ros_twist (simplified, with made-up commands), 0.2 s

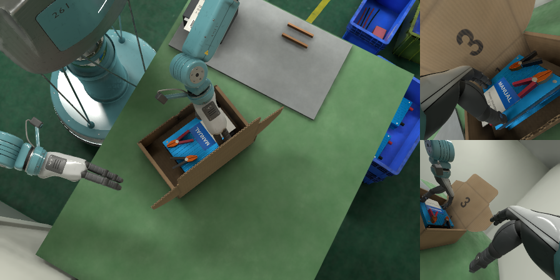R 423 -259 193, 53 22 -82, 75 33 58, 96, tips 15 -12 123, 21 105 124, 4 106 126. L 521 21 76, 0 0 -100, -98 18 0, 78, tips 15 0 124, 22 -93 126, 4 -92 126. Base. Camera 729 -216 1408, -14 16 -98, 75 66 0

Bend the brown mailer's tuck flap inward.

right_twist: {linear: {x: 0.000, y: 0.000, z: 0.000}, angular: {x: 0.00, y: 0.00, z: 0.00}}
right_gripper: {position: 0.096}
right_thumb: {thumb_x: 0.000, thumb_y: 0.000, thumb_z: 0.000}
right_index: {index_x: 0.000, index_y: 0.000, index_z: 0.000}
right_middle: {middle_x: 0.000, middle_y: 0.000, middle_z: 0.000}
left_twist: {linear: {x: 0.000, y: 0.000, z: 0.000}, angular: {x: 0.00, y: 0.00, z: 0.00}}
left_gripper: {position: 0.082}
left_thumb: {thumb_x: 0.000, thumb_y: 0.000, thumb_z: 0.000}
left_index: {index_x: 0.000, index_y: 0.000, index_z: 0.000}
left_middle: {middle_x: 0.000, middle_y: 0.000, middle_z: 0.000}
cmd_vel: {linear: {x: 0.000, y: 0.000}, angular: {z: 0.00}}
